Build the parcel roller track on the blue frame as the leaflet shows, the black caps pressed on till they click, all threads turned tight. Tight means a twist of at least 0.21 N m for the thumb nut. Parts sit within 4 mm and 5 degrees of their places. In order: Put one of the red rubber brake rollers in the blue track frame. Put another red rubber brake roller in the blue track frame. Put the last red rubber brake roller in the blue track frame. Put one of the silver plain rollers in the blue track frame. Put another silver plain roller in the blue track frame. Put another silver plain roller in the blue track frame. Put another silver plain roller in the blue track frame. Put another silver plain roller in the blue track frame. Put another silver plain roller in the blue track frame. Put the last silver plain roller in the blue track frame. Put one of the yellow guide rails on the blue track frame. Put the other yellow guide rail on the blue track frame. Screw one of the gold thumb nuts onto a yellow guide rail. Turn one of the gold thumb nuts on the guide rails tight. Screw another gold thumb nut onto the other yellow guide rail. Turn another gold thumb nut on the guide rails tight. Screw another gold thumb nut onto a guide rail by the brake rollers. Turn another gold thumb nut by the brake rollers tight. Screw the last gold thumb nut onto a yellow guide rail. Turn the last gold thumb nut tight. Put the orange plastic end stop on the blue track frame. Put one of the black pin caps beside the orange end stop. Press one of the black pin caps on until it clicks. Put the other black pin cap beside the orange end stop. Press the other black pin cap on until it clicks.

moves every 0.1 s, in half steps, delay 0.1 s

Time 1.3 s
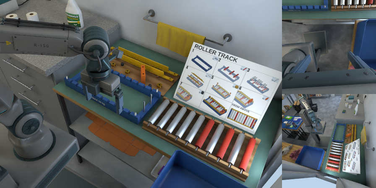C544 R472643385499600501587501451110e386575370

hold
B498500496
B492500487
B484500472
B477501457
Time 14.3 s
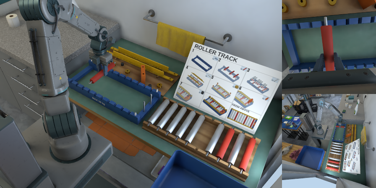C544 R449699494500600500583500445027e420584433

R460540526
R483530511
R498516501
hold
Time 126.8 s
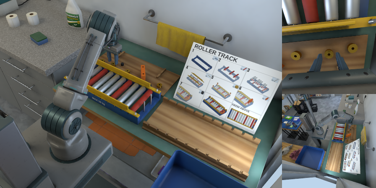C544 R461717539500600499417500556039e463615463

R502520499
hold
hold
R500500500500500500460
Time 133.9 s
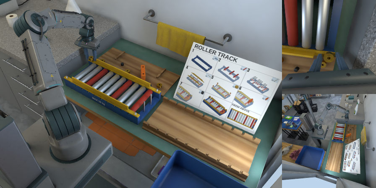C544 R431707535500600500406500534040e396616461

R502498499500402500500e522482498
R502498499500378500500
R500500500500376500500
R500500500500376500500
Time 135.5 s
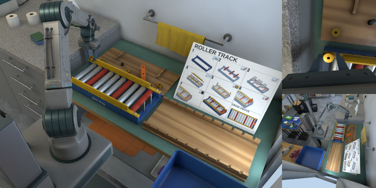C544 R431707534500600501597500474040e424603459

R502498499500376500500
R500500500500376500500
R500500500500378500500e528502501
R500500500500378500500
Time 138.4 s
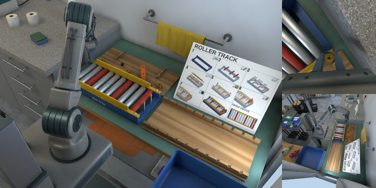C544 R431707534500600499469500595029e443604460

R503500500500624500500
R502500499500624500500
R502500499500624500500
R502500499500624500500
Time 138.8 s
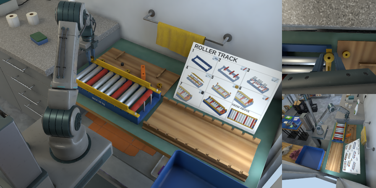C544 R431707535499600500555500583029e436603460

R502500499499624498500
R503500498499622498500
R503500498500622500500
R503500498500624500500e456504502
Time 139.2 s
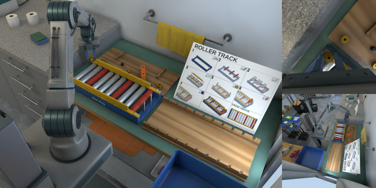C544 R431707535500600500600500499029e427603459

R502500499500624500500
R500500497500624500500
R500500497500624500500
R500500497498622501500
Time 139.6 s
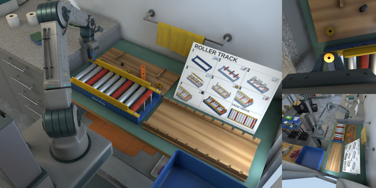C544 R431707535500600501561500421029e418604459

R500500497498622501500
R500500497500624500500
R500500497500624500500
R500500497500624500500
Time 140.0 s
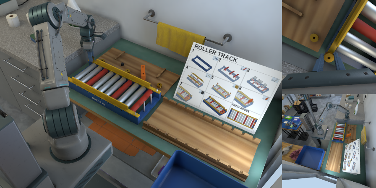C544 R431707535500600500477500403029e410607460

R499500498500622500500e457522503
R500500500499622498500
R500500500499624498500
R500500500500624500500
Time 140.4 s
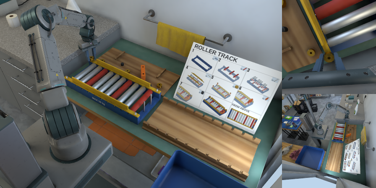C544 R431707534500600500410500456029e402611460

R500500500500618500500
R500500500500590500500
R500500500500556500511
R500500500500526500500
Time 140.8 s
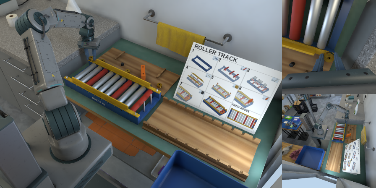C544 R431707534500600500404500528031e397615461

hold
hold
hold
hold
R502500499500450500500
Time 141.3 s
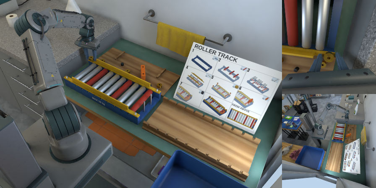C544 R431707535500600500406500534040e397615461

R502500499500402500500
R502498499500378500500e529478495
R500500500500376500500
R500500500500376500500
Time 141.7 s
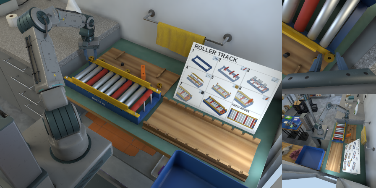C544 R431707534500600500405500468040e403611460

R503500500500376500500
R502498499500376500500
R500500500500376500500
R500500500500376500500
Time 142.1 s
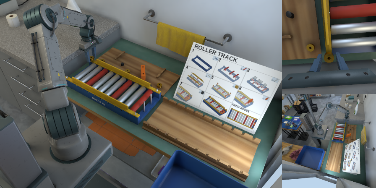C544 R431707534501600500466500406040e411607460

R502500499500378500500
R502500499500378500500
R500500500498376501500e534492499
R500498500498376501500
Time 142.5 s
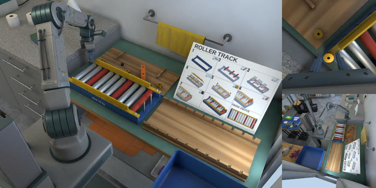C544 R431707534500600501551500414040e419604459

R500500500500376500500
R503500500500376500500
R500500500500376500500
R498500501500378500500
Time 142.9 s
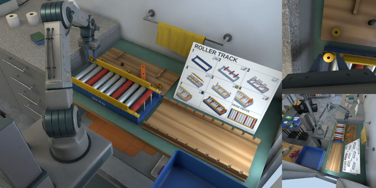C544 R431707534500600500599500486040e427603459

R500500500500378500500
R500500500500376500500
R500500500500376500500
R500498500500376500500e531502501
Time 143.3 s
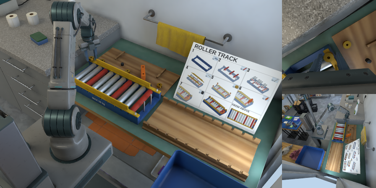C544 R431707534500600500580500560040e433603459

R500498500500376500500
R499500498500376500500
R502500499500378500500
R500500500500378500500
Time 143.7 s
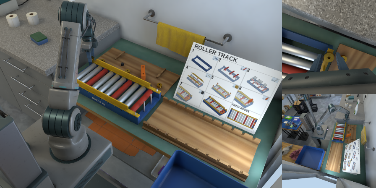C544 R431707534500600500503500600040e441604460

R499500498500376500500
R499500498500376500500
R500500500500376500500
R500500500500376500500
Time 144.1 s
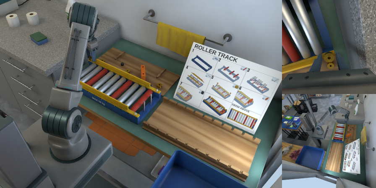C544 R431707534500600499418501557040e451606460

R500500500500382500500
R502498499500412500500
R500500500500444500460
R500500500500474500500
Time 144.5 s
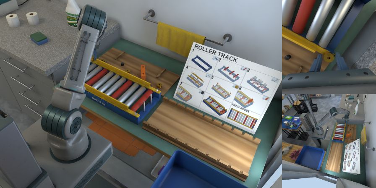C544 R431707534501600499401501487040e456609461

hold
hold
R500500500500500500500
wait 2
R500500500500550500500
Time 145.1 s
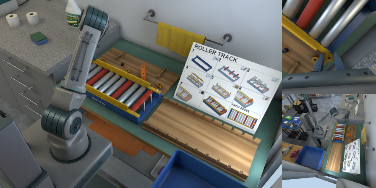C544 R431707534501600500402501480027e457609461

R500500500500600500500
R500500500500622500500
R500500500500622500500
R500500500500622500500
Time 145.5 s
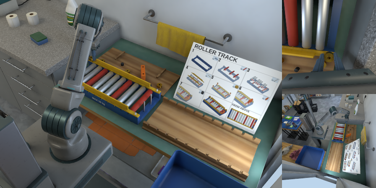C544 R431707534501600499416501555027e450606460

R500502500501624502500
R502502499500624500500
R503502500500624500500
R503502500500624500500
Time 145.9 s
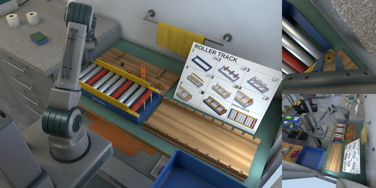C544 R431707534500600500490500599027e443604460

R503502500500624500500
R502502499500624500500
R502502499500622500500
R502502499500622500500
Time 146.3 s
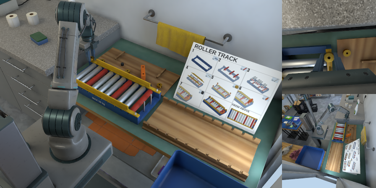C544 R431707535500600500571500571027e435603460

R502502499500624500500
R502502499500624500500
R503502498500624500500
R503502498498624501500
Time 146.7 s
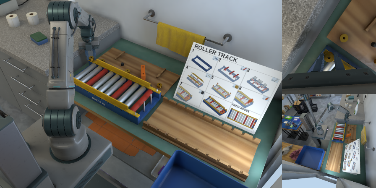C544 R431707535500600501599500489027e428603459

R503502498498624501500
R502502499500624500500e456506502
R500500497500622500500
R500500497500622500500
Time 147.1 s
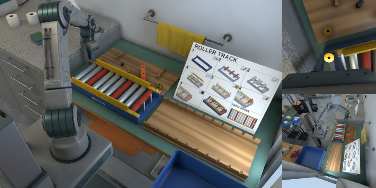C544 R431707535500600501554500416027e419604459

R500500497500624500500
R500500497500624500500
R500500497500624500500
R500500497500624500500
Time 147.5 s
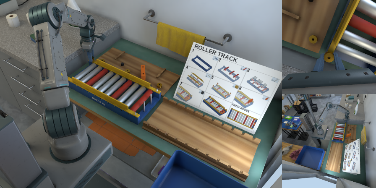C544 R431707535500600500468500405027e411606460

R502500499500622500500
R502500499500622500500
R502500499500624500500e456526506
R500500500500624500500
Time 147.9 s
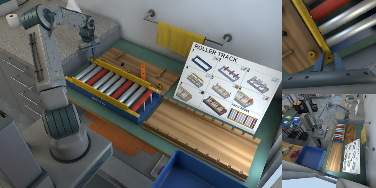C544 R431707534500600500406500465027e403610460

R500500500500618500500
R500500500500590500500
R500500500500556500513
R500500500500526500500
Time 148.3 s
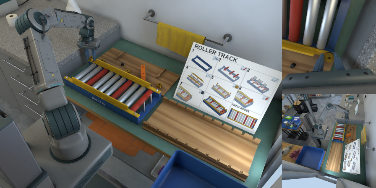C544 R431707535500600500403500526027e398614461

hold
hold
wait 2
R502500499500452500500
R502500499500402500500
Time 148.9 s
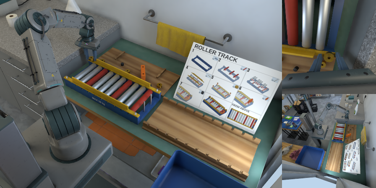C544 R431707535500600500405500530040e398613461

R502498499500378500500
R500498500500378500500
R502500499500378500500
R502500499500378500500
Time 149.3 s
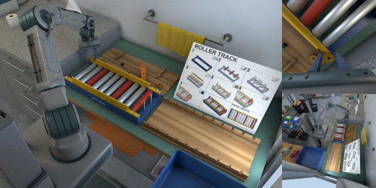C544 R431707534500600500415500448040e406609460

R502500499500376500500
R500500500500376500500e532488498
R500500500500378500500
R500500500500378500500
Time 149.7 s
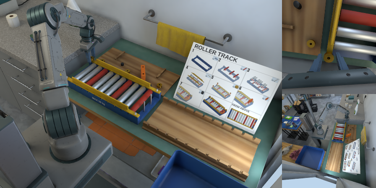C544 R431707534500600500487500401040e414606459

R503498500500378500500
R503498500500378500500
R500500500500378500500
R500500500500378500500
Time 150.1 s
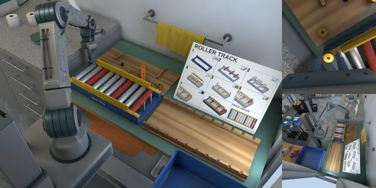C544 R431707534500600501568501427040e422603459

R500500500500378500500
R500500500500376500500
R500500500500376500500
R500500500500378500500
